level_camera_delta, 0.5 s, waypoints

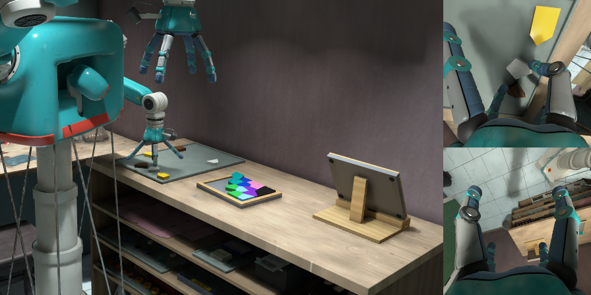R -78 172 1080, 0 100 0, 36 0 93, 126, tips 0 -73 123, 72 0 123, 0 72 123, -72 0 123. L -213 630 1936, 1 100 1, 18 0 -98, 50, tips 0 32 124, 96 0 108, 0 -32 123, -93 0 111. Base. Camera 676, 1 28 96, 100 -5 0

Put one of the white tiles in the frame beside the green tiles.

R500500500 L500519497500500500490t500494499i500500500m500504500r497500497 B500500500
